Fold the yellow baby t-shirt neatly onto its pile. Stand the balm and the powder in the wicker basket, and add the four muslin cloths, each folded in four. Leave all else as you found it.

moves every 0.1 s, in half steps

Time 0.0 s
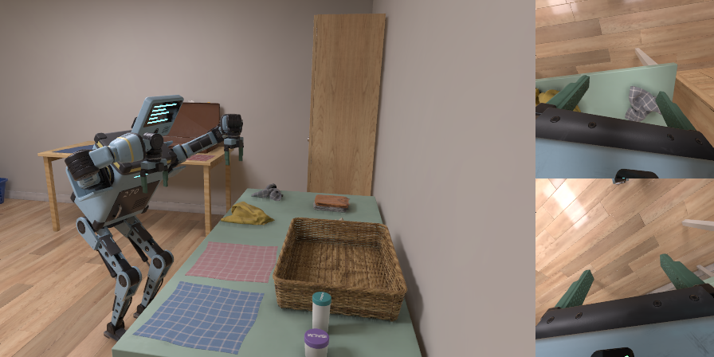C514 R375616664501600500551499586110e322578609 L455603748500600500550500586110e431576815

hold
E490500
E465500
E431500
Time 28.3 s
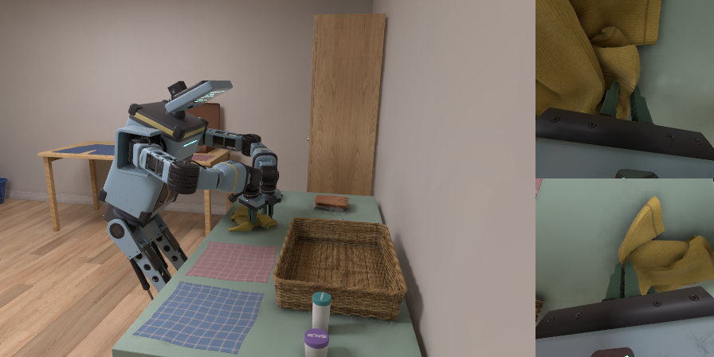C514 R485640627505597523431487571004e430575558 L501649657499600500582501557020e478577728

hold
hold
L500508502500500500500
L500508502500500500495
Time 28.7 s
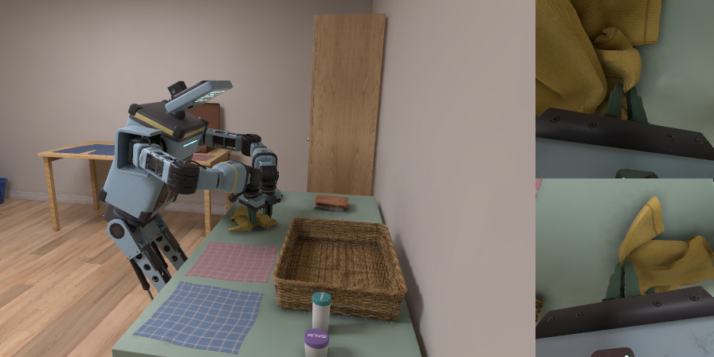C514 R485640627505597523431487571004e430575558 L501649657500600499582501557005e478577728

L502506502500500500495
hold
hold
hold
L500508502502500500490
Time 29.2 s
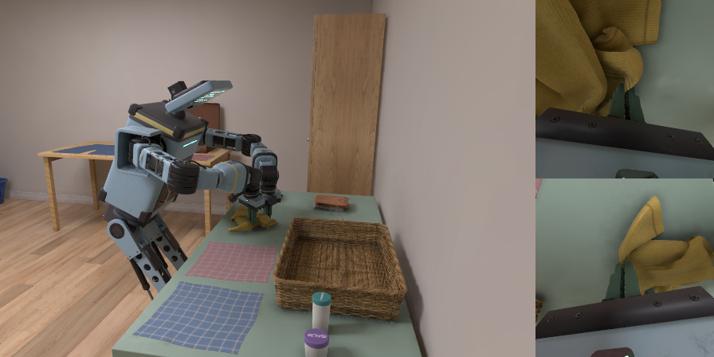C514 R485640627505597523431487571004e430575558 L501649657500600499582501557004e478577728

hold
hold
L500506502
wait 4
L500508502
hold
hold
R505482503502502498500 L503478516496504499500
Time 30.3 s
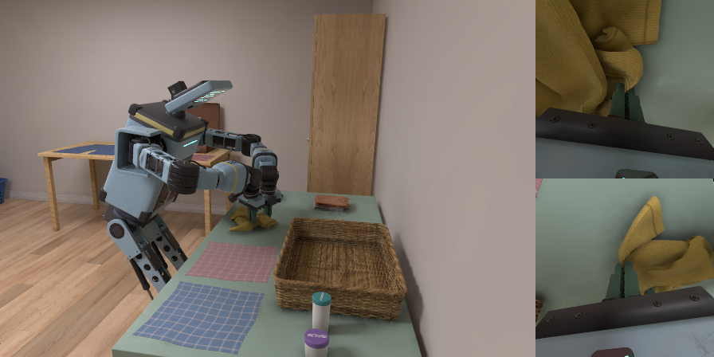C514 R485640627505597523431487571004e430575558 L501649657500600499583501556004e478577728

R509464507503504495500 L503448528491510495500
R512452508505506495500 L506426534487512494500
R510452509505506495500 L503426532489512496500
R511450506505504495500 L505426528489512496500e506460556
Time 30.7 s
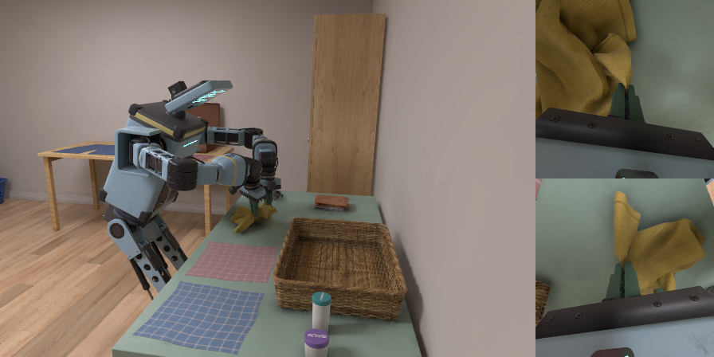C514 R488629629510596526434487574004e429572557 L502634664504599491587501549004e481570741

R511450506503504495500 L504428526489512496500e503460550
R512446508503504495500 L504426524487512496500e499464553
R512442510503504495500 L504424524487510496500
R514440510505502493500 L506426521489506496500
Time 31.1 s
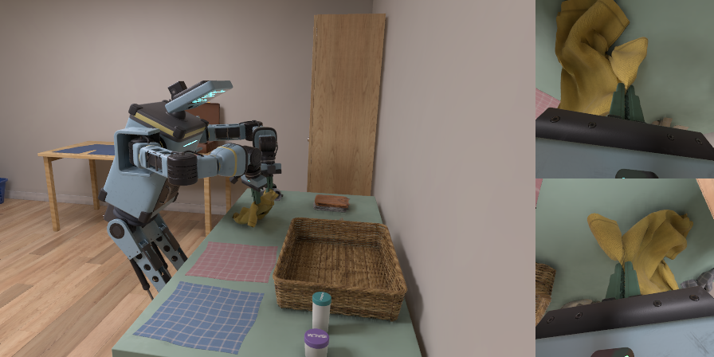C514 R490617630515595529435487575004e429568557 L502618669506598481591502542004e481562753

R515438507502500489500 L507426519489502494500
R515436507502498489500 L507424519488502492500
R514432508502498489500e500468502 L509422519488500492500e490466538
R515428507502498487500 L509424519488500492500e489464532
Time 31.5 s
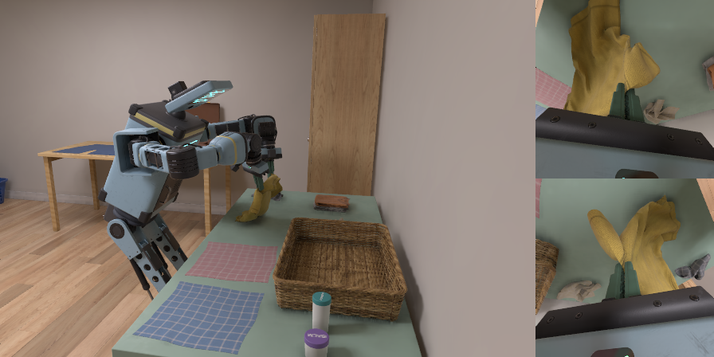C514 R493603632522593530434491574004e430562558 L504601673512595473591501541004e479556761

R515428507502498487500 L509424517489500494500
R516426509502498487500 L509422517489500494500
R516422509502498487500 L511420516490500491500
R516418509502498489500 L511420514488500492500
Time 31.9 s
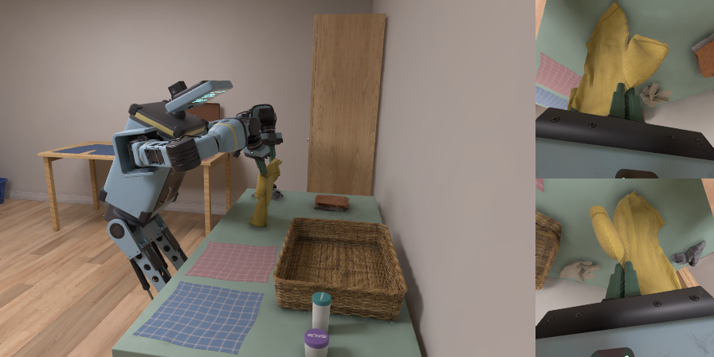C514 R496586634530590532432496573004e430556559 L506584677517592465591499541004e477550768

R516416509502500489500 L510420512488498492500e488472522
R515414507502500487500e503476508 L513420514488498492500e487470518
R518410509502498487500e507458515 L512418512488500492500e486470515
R518412509500498490500 L514420510488500492500
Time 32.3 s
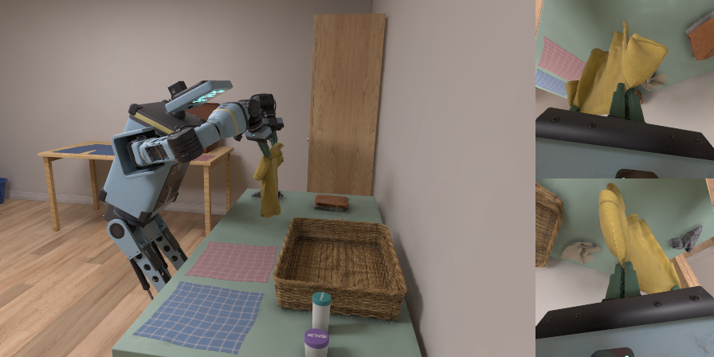C514 R500568636537587534431501573004e432549562 L508567679522587457591497542004e474544772

R516408509500498488500 L512422508488500492500
R509444507 L507452505
L502484502
R502500498
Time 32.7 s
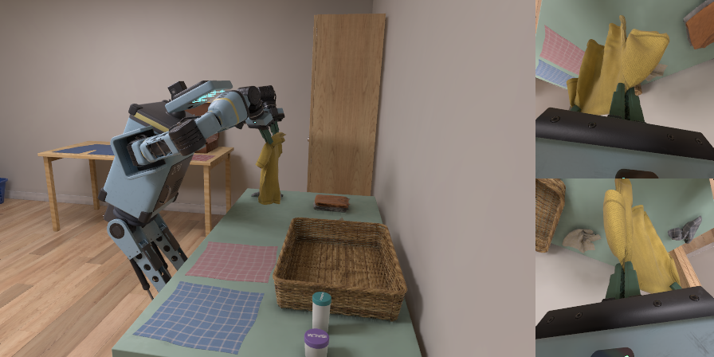C514 R502558637540585534431503572004e433543565 L510559680525585453591497542004e473541773

hold
hold
hold
hold
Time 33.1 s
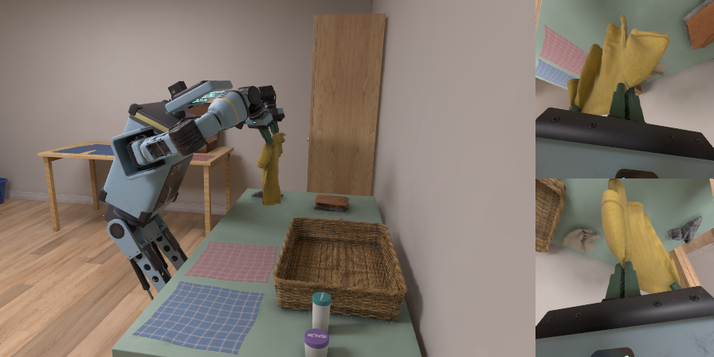C514 R501558637540585534431503572004e433543565 L510559680525585453591496542004e473541773

hold
hold
hold
hold
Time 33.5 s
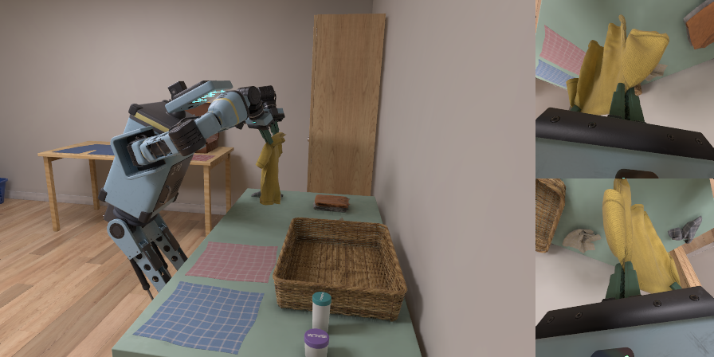C514 R502558637540585534431503572004e433543565 L510559680525585453591497542004e473541773

hold
hold
hold
hold
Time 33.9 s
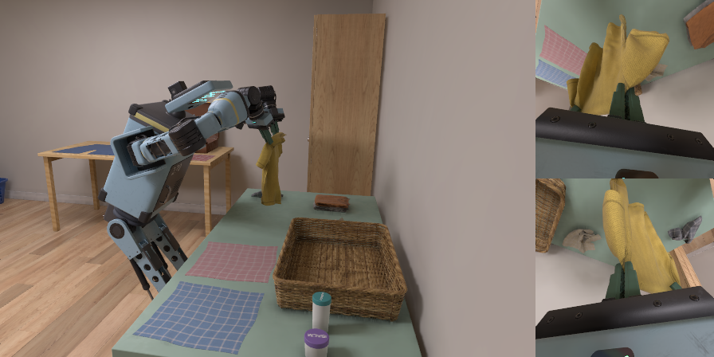C514 R502558637540585534431503572004e433543565 L510559680525585453591497542004e473541773

hold
hold
hold
hold
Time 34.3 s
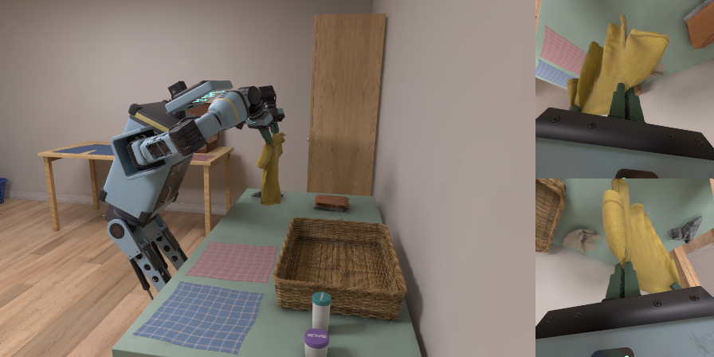C514 R502558637540585534431503572004e433543565 L510559680525585453591497542004e473541773

hold
hold
hold
hold
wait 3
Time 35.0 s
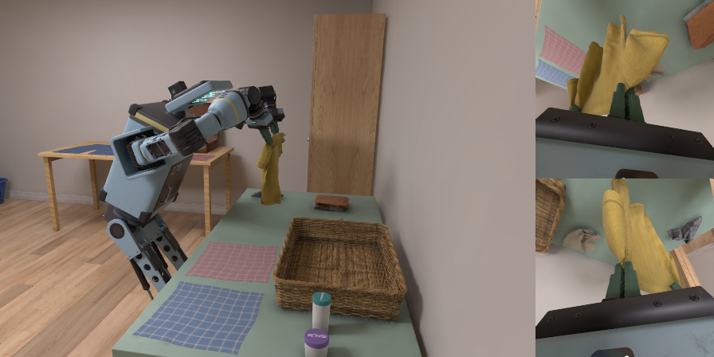C514 R502558637540585534431503572004e433543565 L510559680525585453591497542004e473541773

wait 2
E500498
E500481
E500457
E500438
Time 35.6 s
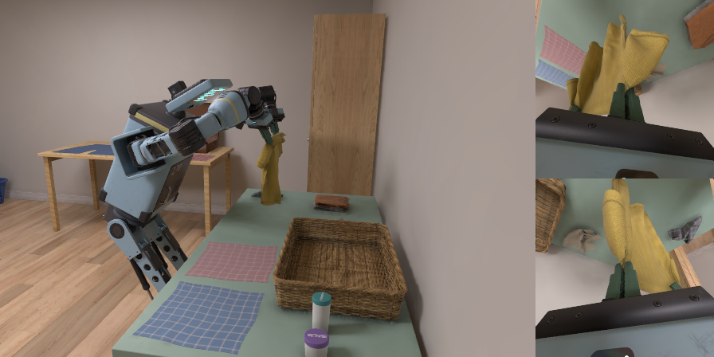C514 R502558637540585534431503572004e433543565 L510559680525585453591497542004e473541773

E500440
E500460
hold
hold
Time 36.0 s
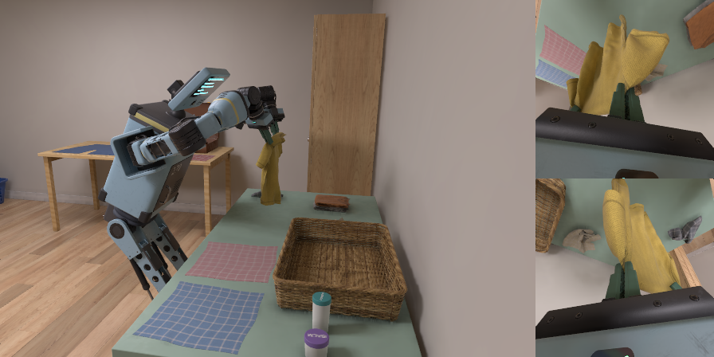C514 R502558637540585534431503572004e433543565 L510559680525585453591497542004e473541773

hold
hold
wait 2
R454502514502500502500 L454502516498500502500
R409502528505500505500 L410502532499502506500e479498552
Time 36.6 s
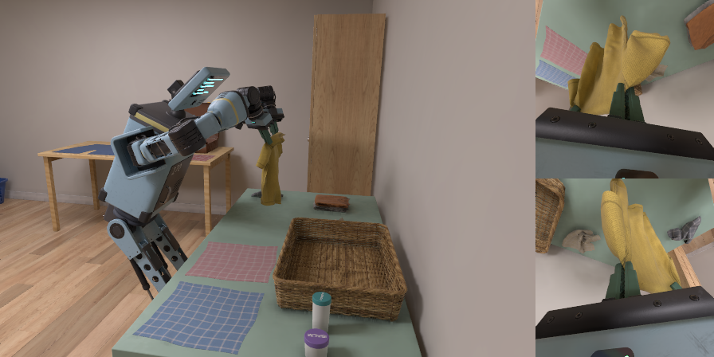C514 R498558638539585535431502572004e432543564 L506559681524585453591497542004e472541775

R390502533505500507500 L391502539499502508500e473492555
R396504532506500509500 L397502536499502508500
R409508528504500510500e477492484 L410508534500502510500
R419508526504500510500e482488491 L420510532500504510500
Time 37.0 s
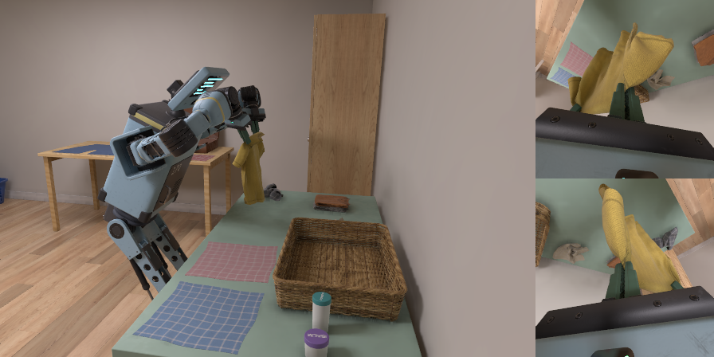C514 R477559645535586538431497572004e426542560 L485560688519586452591503541004e467541786

R423510525506500509500e485492493 L426510529499504508500
R429510524506500509500 L429510526499502508500
R436514519506500509500 L437514525502502510500
R444514518506500509500 L445514522501502508500
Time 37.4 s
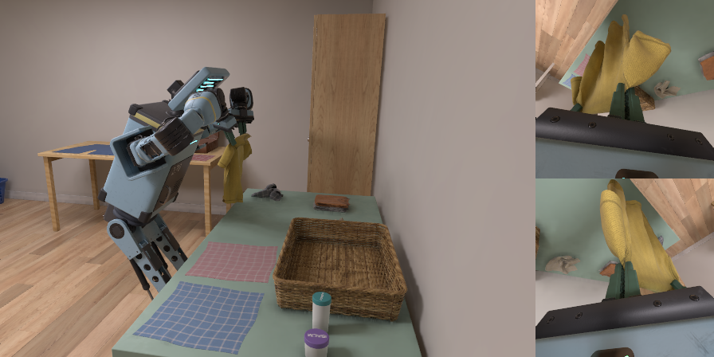C514 R462562650530586541432490572004e423541558 L470562694513586451592508539004e463542792

R452516516506500509500 L450516519499502508500
R458516515504500510500 L456516518499504508500
R464518514504500510500 L464516516500504510500
R470520513506500509500e495502495 L470518513500502510500e487506518
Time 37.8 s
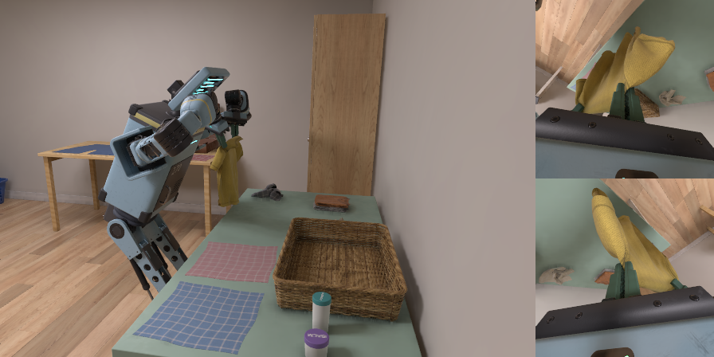C514 R452565653525587543433483572004e423542557 L461566697507587450592514537004e461544796

R475520510506500509500 L477520510499502508500
R479520508505500507500 L481520509499502508500
R487522504505500507500 L487520506499502508500
R494524503506500509500 L492522503499502508500
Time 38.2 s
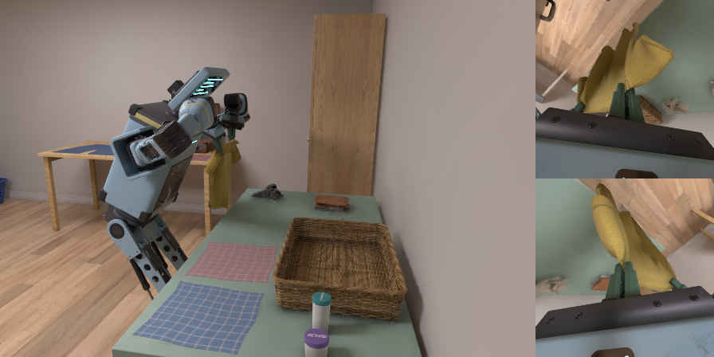C514 R448570655520586547434477571004e423544556 L457570699501586450591519536004e459546799

R502530500504500510500 L502530500501502508500
R512536498499500506500 L512538498503502506500
R524546496499498506500 L524546496503502506500
R534554494499498506500 L534554496503502506500
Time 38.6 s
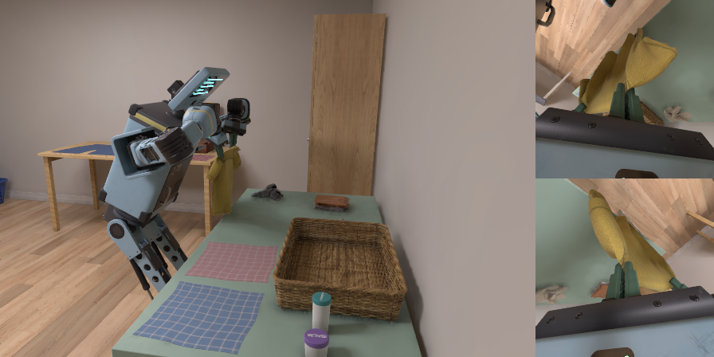C514 R451578655515587547435473570004e424549556 L459578698496587451591523535004e461551799

R543560491499500506500e508534499 L543560493503502504500
R547564490499500506500e508528501 L547562492503500504500
R547562490499498506500e510534500 L549562492503500506500
R547558490499500504500e513532506 L547560490505502503500
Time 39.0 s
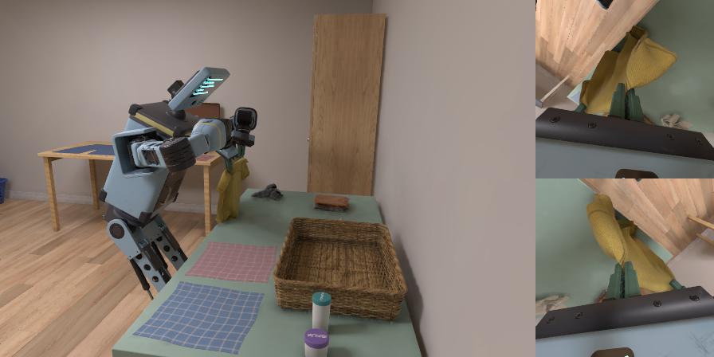C514 R460591653510588547435470570004e427557556 L468591697492588453590526535004e463558797

R549554488494502503500 L547554490506502501500
R547552488492504503500 L547552492508502499500
R549550490490504504500 L549550492508502497500
R551550489490504504500 L551548491510502496500e518510475
